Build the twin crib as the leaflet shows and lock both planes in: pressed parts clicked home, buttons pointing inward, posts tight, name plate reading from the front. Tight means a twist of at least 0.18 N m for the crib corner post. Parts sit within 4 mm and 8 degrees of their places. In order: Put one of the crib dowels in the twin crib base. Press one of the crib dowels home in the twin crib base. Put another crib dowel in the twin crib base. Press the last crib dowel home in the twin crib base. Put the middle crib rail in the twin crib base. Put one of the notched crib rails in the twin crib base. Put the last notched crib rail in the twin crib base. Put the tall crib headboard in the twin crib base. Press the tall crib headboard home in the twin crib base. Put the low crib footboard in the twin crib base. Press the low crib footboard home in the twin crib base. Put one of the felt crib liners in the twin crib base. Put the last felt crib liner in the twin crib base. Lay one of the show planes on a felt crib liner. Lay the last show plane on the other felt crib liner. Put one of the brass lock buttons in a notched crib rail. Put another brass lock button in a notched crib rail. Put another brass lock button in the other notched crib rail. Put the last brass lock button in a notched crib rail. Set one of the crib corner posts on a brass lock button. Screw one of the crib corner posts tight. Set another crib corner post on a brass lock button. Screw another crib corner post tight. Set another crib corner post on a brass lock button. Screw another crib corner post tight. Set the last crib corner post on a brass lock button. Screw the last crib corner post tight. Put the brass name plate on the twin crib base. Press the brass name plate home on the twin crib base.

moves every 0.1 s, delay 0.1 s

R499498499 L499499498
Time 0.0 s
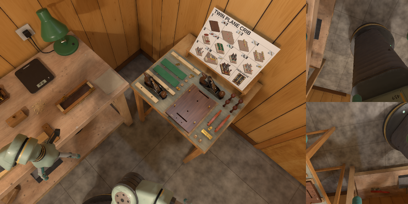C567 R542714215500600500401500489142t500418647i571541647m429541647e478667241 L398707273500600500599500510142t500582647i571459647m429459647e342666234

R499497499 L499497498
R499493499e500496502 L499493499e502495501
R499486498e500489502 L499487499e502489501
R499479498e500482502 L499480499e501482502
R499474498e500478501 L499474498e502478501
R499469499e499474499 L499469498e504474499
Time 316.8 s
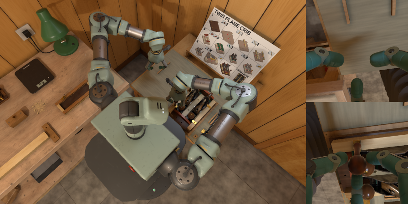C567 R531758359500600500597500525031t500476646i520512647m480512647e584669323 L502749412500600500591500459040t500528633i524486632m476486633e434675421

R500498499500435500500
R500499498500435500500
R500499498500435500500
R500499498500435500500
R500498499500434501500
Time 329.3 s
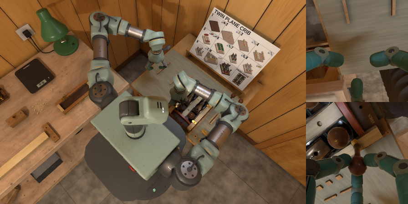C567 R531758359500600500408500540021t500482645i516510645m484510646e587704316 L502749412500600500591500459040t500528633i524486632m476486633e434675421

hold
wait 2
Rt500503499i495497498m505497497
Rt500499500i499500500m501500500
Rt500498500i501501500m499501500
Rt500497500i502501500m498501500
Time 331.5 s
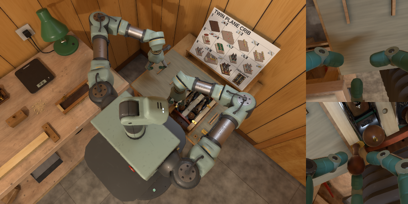C567 R531758359500600500488500401031t500476647i520512647m479512647e588684320 L502749412500600500591500459040t500528633i524486632m476486633e434675421

R500499499500437501500
R500498499500437501500
R500498498500437500500
R500499498500437500500
R500499498500438500500
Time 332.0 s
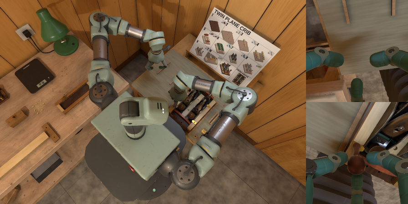C567 R531758359500600500577500437031t500476647i520512647m479512647e586676322 L502749412500600500591500459040t500528633i524486632m476486633e434675421

R500498499500438500500
R500498499501437500500
R500498499500437501500
R500499499500437501500
R500499498500438500500
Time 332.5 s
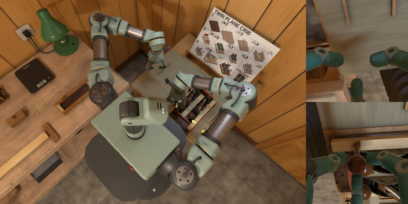C567 R531758359500600500595500531031t500476647i520512647m479512647e584668323 L502749412500600500591500459040t500528633i524486632m476486633e434675421

R500499498501437500500
R500499498500437500500
R500499499500437500500
R500499499500438500500
R500498499500437500500
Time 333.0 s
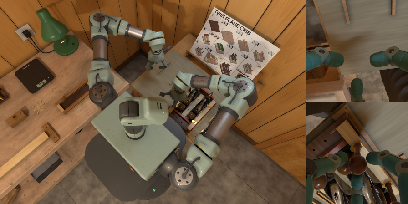C567 R531758359500600500526500597031t500476647i520512647m479512647e580662324 L502749412500600500591500459040t500528633i524486632m476486633e434675421

R500498498500449500500
R499498498500470500500
hold
R500499498
hold
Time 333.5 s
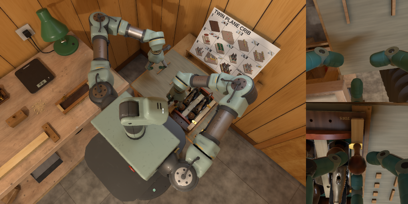C567 R531757359500600500470500595031t500476647i520512647m479512647e578659325 L502749412500600500591500459040t500528633i524486632m476486633e434675421

hold
Rt500509500i493495500m507496500
Rt500503499i496498499m503498499
Rt500511495i486491493m514492493
Rt500503499i496498498m503498499
Rt500512495i485491492m514492493
Rt500520490i475485484m524486485
